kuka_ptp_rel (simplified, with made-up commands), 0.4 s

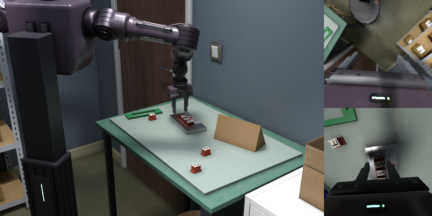R joints 43 79 -69 99 -66 -12 -111, 375 -425 71, 0 0 -100, 61 -79 0, 48. L joints -9 135 30 129 -69 43 154, 364 252 408, 0 0 -100, 0 100 0, 110. Torso joints 921. Base. Camera -1292 -891 797, 88 29 -38, 31 -95 -2

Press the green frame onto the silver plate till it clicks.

R: PTP_REL {A1 4.44, A2 -6.52, A3 -0.66, A4 5.71, A5 -7.02, A6 -4.56, A7 40.51}
R: GRIP(73.6)
L: PTP_REL {A1 0.09, A2 0.15, A3 0.10, A4 -0.19, A5 -0.11, A6 0.28, A7 -0.11}
SET_torso({t1 -1.6})
